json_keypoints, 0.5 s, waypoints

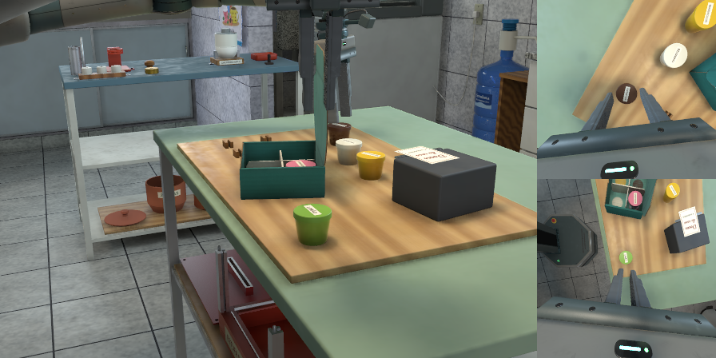R 615 -214 226, 4 19 -98, 99 -16 0, 16. L 815 308 80, 8 -7 -99, -66 -76 0, 62. Base. Camera 403 -947 377, 18 93 -32, 98 -20 -2
{"right": {"points": [611.0, -236.7, 343.6, 597.6, -211.2, 225.7, 632.9, -216.9, 225.9]}, "left": {"points": [805.5, 316.3, 199.6, 788.0, 277.3, 80.3, 841.6, 339.2, 80.3]}, "base": [0.0, 0.0, 0.000]}

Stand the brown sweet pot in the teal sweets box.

{"right": {"points": [611.4, -236.6, 343.5, 597.8, -211.2, 225.7, 633.1, -216.9, 225.8]}, "left": {"points": [805.0, 317.0, 181.4, 787.5, 278.0, 62.1, 841.1, 339.8, 62.0]}}
